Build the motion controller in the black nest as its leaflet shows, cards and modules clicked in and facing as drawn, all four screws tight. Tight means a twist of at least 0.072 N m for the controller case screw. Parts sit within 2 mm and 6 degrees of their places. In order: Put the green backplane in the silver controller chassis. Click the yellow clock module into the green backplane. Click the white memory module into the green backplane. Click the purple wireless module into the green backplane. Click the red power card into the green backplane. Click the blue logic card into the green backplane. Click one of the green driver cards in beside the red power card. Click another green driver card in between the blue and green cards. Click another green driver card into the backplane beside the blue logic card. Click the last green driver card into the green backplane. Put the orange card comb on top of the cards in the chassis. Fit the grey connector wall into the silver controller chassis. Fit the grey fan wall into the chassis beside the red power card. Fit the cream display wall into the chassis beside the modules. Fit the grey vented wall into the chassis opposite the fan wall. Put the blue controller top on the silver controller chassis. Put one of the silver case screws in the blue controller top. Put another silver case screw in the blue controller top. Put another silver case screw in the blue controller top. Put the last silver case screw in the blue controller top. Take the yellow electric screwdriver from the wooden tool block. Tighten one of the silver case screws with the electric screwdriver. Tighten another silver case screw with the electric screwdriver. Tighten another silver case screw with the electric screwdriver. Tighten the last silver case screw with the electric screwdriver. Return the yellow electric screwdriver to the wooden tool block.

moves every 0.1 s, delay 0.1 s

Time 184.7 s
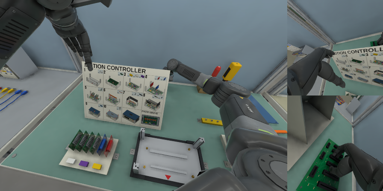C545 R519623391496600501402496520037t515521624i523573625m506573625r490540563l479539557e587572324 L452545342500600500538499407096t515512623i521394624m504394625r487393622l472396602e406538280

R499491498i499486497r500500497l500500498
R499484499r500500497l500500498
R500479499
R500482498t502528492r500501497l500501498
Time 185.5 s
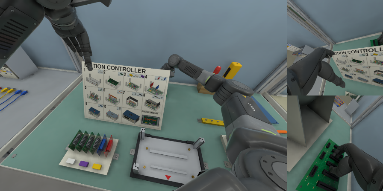C545 R519616390496600501402496520036t515521624i524573625m506572625r490541557l479540552e588570324 L452545341500600500538499407096t515512623i521394624m504394625r487393622l472396602e406538279

R499499498
R499503498r499501499l500501499
R500508498
R500511499
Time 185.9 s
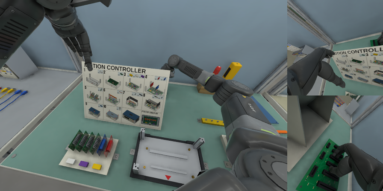C545 R519618390496600501402496520036t515521624i524573625m506572625r490542556l478542551e588571324 L452545341500600500538499407096t515512623i521394624m504394625r487393622l472396602e406538279

R499511499
R499509499
R500505499
R500502499
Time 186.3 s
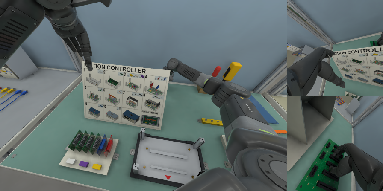C545 R519622390496600501402496520036t515521624i524573625m506572625r490542556l478542551e588573324 L452545341500600499538499407096t515512623i521394624m504394625r487393622l472396602e406538279

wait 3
R499501498t501522494i499490498m500490497r500501499
R499502498t500517496i499492499m501492498
R500504498t500514497i499494499m501494498
R500506499t500511498i499495499m500495499
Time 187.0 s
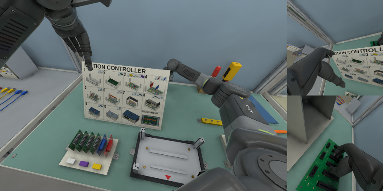C545 R519623391496600501402496520037t515521624i523573625m507573625r490543556l478542551e587573324 L452545341500600500538500407096t515512623i521394624m504394625r487393622l472396602e406538280

R499507499t499510498i500496499m500496499
R499509498t499508499
Rt499508499m500497499
Rt499507500i500497500
Rr500500501
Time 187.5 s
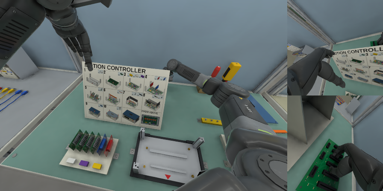C544 R519623391496600501402496520038t515520624i524573625m507573625r490543556l478542551e587573325 L452545342500600500538500407096t515512623i521394624m504394625r487393622l472396602e406538280

Rl501500501
R500509498t499506500m500498500r500500502
Rt499506499l501499501
Rl500499501
Rt499512498i499494499m500494499r500499501l500499501
Rt500522495i499489498m499490497
Rt501529492i498486497m499487496r500500499
Rl500501499
R500506499500500500500m500487496r500501498
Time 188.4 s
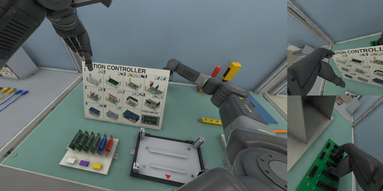C544 R519623391496600501402496520036t515521624i523572625m506572625r490542558l478541553e587573325 L452545342500600500538500407096t515512623i521394624m504394625r487393622l472396602e406538280

R499500499l500501498
R500493499
R500487498e504492500
R502480497
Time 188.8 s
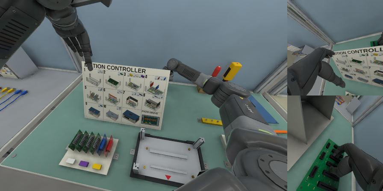C545 R519621390496600501402496520036t514521624i523572625m507573625r490543556l478542551e588572323 L452545341500600499538499407096t515512623i521394624m504394625r487393622l472396602e406538279

R505477496
R509475496
R515473495
R520471494
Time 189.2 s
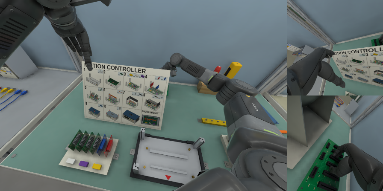C545 R523611389496600501402496520036t514521624i523572625m507573625r490543556l478542551e592568322 L452545341500600500538500407096t515512623i521394624m504394625r487393622l472396602e406538279

R522469494
R521469494
R521470493500500500500
R519473494t504528492m499486496
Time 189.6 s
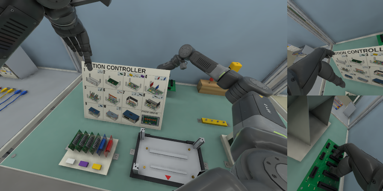C545 R532599387496600501402495521036t514521624i523572625m507573625r490543556l478542551e598563319 L452545341500600499538499407096t515512623i521394624m504394625r487393622l472396602e406538279

R516477495
R510484496
hold
hold
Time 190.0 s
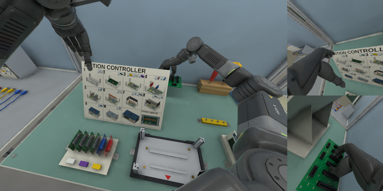C545 R537593386496600501402495520036t515521624i523572625m506572625r490543556l478542551e600561318 L452545341500600500538499407096t515512623i521394624m504394625r487393622l472396602e406538279

R500499499
hold
R500498498
B494498493
B484495481
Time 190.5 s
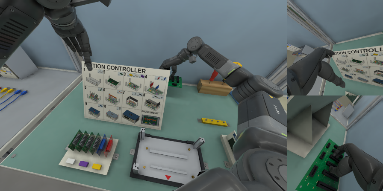C545 R537593386496600501402496520036t515521624i523572625m506572625r490543556l478542551e601561316 L452545341500600499538499407096t515512623i521394624m504394625r487393622l472396602e407538279

B472492468
B461490456
B452487446
B445486438
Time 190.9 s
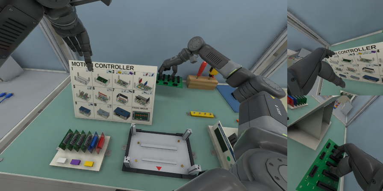C545 R538593385496600501402496521036t515521624i523572625m506572625r490543556l478542551e606561311 L453545340500600499538499407096t515512623i521394624m504394625r487393622l472396602e410538278

B440485433
B436485428
B437485428
B439485430
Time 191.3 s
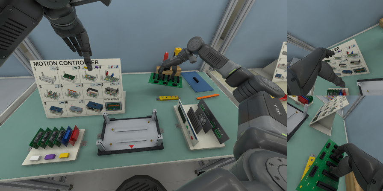C545 R537593385496600501402495520036t515521624i523572625m506572625r490543556l478542551e605561312 L452545341500600499538499407096t515512623i521394624m504394625r487393622l472396602e409538279

Rt501528491m500486495 B443486435
B450488444
B458489453
B468491464
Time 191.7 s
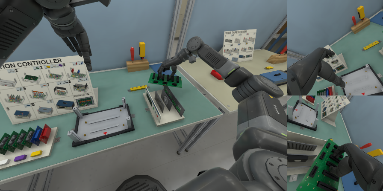C545 R536593386495600501402495520036t514521624i523572625m507572625r490543556l478542551e601562316 L451545341500600500538500407096t515512623i521394624m504394625r487393622l472396602e407538280

B480494476
B491498490
hold
hold
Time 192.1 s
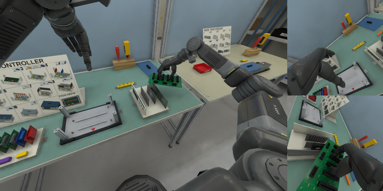C545 R536593386495600502402495520036t514521624i523572625m507572625r490543556l478542551e598562319 L451545342500600500538500407096t515512623i521394624m504394625r487393622l472396602e405538280

hold
hold
Rt503528492m499486495
hold
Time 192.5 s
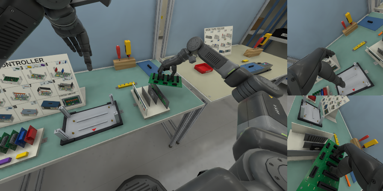C545 R537593386496600501402496520036t514521624i523572625m507572625r490543556l478542551e600561317 L452545341500600499538499407096t515512623i521394624m504394625r487393622l472396602e406538279

hold
hold
hold
hold
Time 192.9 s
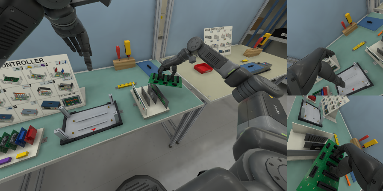C545 R537593386496600501402496520036t515521624i523572625m506572625r490543556l478542551e600561318 L452545341500600499538499407096t515512623i521394624m504394625r487393622l472396602e406538279

R498489497 L493501492e491499494
R494481495500499500500 L485503485e480495486
R479478487500496500500 L472507476e466492474
R463483479500494500500e494497504 L463510469e458489462
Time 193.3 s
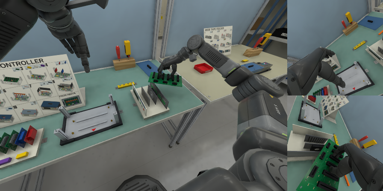C545 R535589385496600501402495519036t515521624i523572625m506572625r490543556l478542551e599560318 L448546338500600500538500407096t515512623i521394624m504394625r487393622l472396602e398536273

R450486473501492500500e486497509 L455511463e454485448
R444494469500491499500e481502512 L452515459e454492443
R443495468500490500500e478501513 L452514459e460503445
R444498468499491500500e475502514 L453516460e466516448
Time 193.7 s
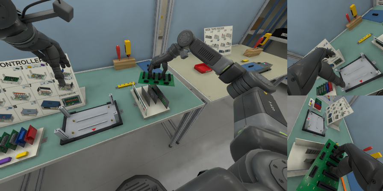C545 R515585374496600501400496508036t515521624i523572625m506572625r490543556l478542551e592560323 L430552323500600500538500408096t515512623i521394624m504394625r487393622l472396602e380534251

R443497468500491501500e471501515 L456513463e471519450
R443497468500490501500e468501515 L461511467e477517453
R444496468500490500500e465500514 L471508475
R443497468500490500500e460499514 L480505483
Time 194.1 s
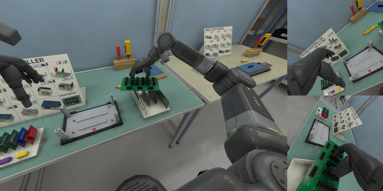C545 R492584362496600500400496494036t515521624i523572625m506572625r490543556l478542551e579560330 L413558309500600500538500407096t515512623i521394624m504394625r487393622l472396602e370541232

R444497469500491500500e458498512 L491501492
R445498469500491501500e456498510 L498500497
R444497469500491501500e452498508
R444497468500490501500e450497505
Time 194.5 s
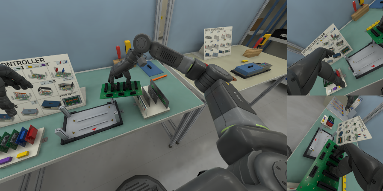C545 R468584349496600499402496480036t515521624i523572625m506572625r490543556l478542551e561559334 L409559306500600500538500407096t515512623i521394624m504394625r487393622l472396602e369542230

R444498468500490500500e447497502
R445500468500491500500e447497498
R450511471500492500500e452503495
R458522475500493501500e460511493
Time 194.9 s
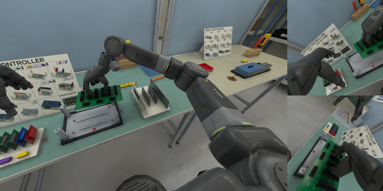C545 R445585336497600498406496467036t515521624i523572625m506572625r490543556l478542551e540558334 L409559306500600500538500407096t515512623i521394624m504394625r487393622l472396602e370542230

R472536483500495501500e475519494
R485544491500497501500
R496547497
R501545499
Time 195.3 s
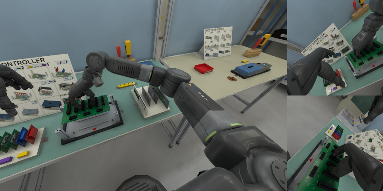C545 R434601330497600498408496461036t515521624i523572625m506572625r490543556l478542551e533567332 L409559306500600500538499407096t515512623i521394624m504394625r487393622l472396602e370542230

R502535499
R501523499
R501511499
hold
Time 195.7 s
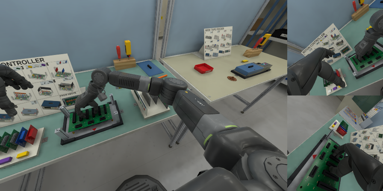C545 R434614330496600498408496461036t515521624i523572625m506572625r490543556l478542551e533574331 L409559306500600500538500407096t515512623i521394624m504394625r487393622l472396602e370542230

hold
hold
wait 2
R503498501 L502498499
L503498499
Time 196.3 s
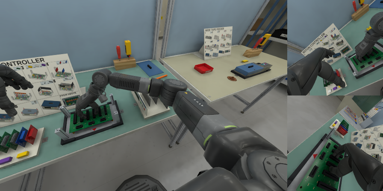C545 R434615330496600498408496461036t515521624i523572625m506572625r490543556l478542551e533574331 L409559306500600500538500407096t515512623i521394624m504394625r487393622l472396602e370542230

hold
hold
hold
R502501500
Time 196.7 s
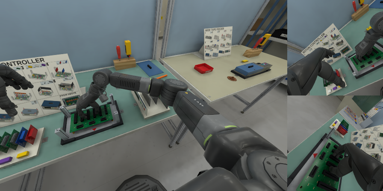C545 R434615331496600498408496461036t515521624i523572625m506572625r490543556l478542551e534574331 L410559306500600500538500407096t515512623i521394624m504394625r487393622l472396602e370541230

R502503500
R502504500501500500500
R502502500
R502502499
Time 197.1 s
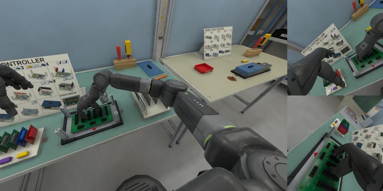C545 R435616331496600499408496461036t515521624i523572625m506572625r490543556l478542551e534575331 L410559306500600500538500407096t515512623i521394624m504394625r487393622l472396602e370541230

R501503499
R501504499
R501504500
hold
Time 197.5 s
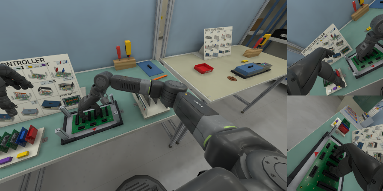C545 R435618331496600499408496461036t515521624i523572625m506572625r490543556l478542551e534576330 L410559306500600500538500407096t515512623i521394624m504394625r487393622l472396602e370541230

hold
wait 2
Lr500502500
Li501500500m501500500r500520501l501508504
Li502500500r501552487l503537506
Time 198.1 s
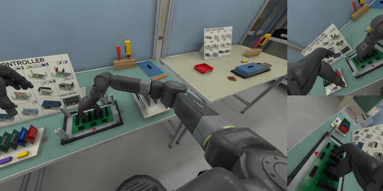C545 R435618331496600499408496461036t515521624i523572625m506572625r490543556l478542551e534576330 L410559306500600500538500407096t515512623i521394624m504394625r488399622l472397603e370542230

Li502500500m502500500r502562457l507561486
Lr502540448l506552460
Lr502513462l504525456
Lr501501488l500503475
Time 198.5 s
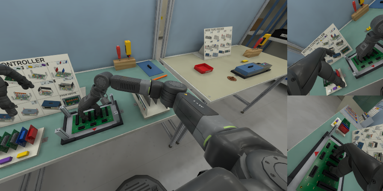C545 R435618331496600499408496461036t515521624i523572625m506572625r490543556l478542551e534576330 L410559306500600500538500407096t515512623i523394624m506394625r490460571l479462571e370541230

Lr500500498l501500492
Rt501521495i500490498m499489497 L501500499t500498501i501506501m500503500r500500497l500500495
Rt500507499i500496499m500496499 L497505496501500501500t500492501i500511501m500508500l500500496
R501499499t500499500i500501500m500501500 L491513492t500489501i500514501m500512500
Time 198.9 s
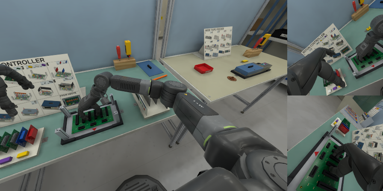C545 R435618331496600499408496461037t515520624i524573625m506572625r490543556l478542551e534576330 L409560306500600500538500407095t515509624i524401625m506397625r490460567l479461560e369542229

R502492499t500499500i499501500e500493502 L483525486502500501500t500488501i500512500m500512500
R502482500t500499500i499502500m500502500e500488503 L477534481t500488500i500511500m500512500
R501469500t500498500i500502500m500502500e499484504 L472542477503500501500t500488500i500511500m500512500
R501463499t500496500i500504500m500504500r500499502l501499502e498483503 L470546475503500501500t500488500i500511500m500512500
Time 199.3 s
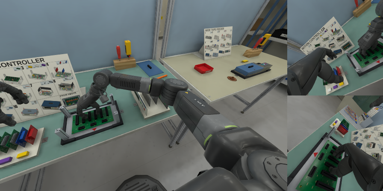C545 R435612331496600499408496461041t515519624i523575625m506575625r490543556l478542551e534572331 L399573299499600503538503408063t515493624i523417626m506413625r490460566l478461560e367550213

R501461499t500497500i501502500m500503500r500497504l500499503e497480503 L469547475503500501500t500488500i500512500m500512500
R502460500r500498506l501498506e497480502 L469547475503500501500t500490500i500512500m500512500
R504461500r500499504e499478503 L471549476503500501500t500490500i500511500m500512500
R506461500500502500500l500500503 L473548478t500490500i500506500m500507500
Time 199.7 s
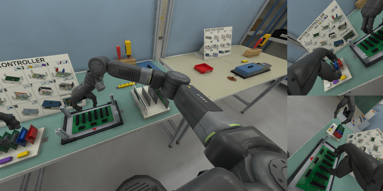C545 R435596331496600499408496461047t515516624i524577625m506578625r490540562l479540556e534564333 L386594290498600507538508408035t515480625i524432626m506429625r490460566l478461560e369555189

R512463502500505500500r500500502l500500502 L479547483502500501500t500491500i500503500m500505500
R518464504499508500500t500501500r500500502 L486542489t500498499i500503499m500502499
R530467507499513500500r500500502 L494533494t500492497i500506498m500507498r500499498l501500498
R542470509500518499500r500500502l500500501 L499522498t500498500i500501500m500501500r500499500l501500500
